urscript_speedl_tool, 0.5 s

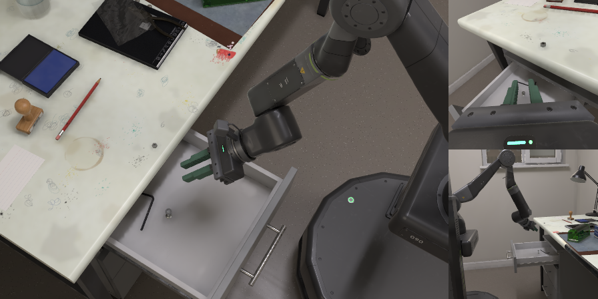R -29 1026 496, -80 59 -13, -16 0 99, 22. Camera 1243, 4 88 47, 100 -5 0

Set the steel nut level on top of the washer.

speedl(in_tool([0.134, 0.071, -0.076, -0.06, 0.00, 0.04]), a=5)
rq_move(196)
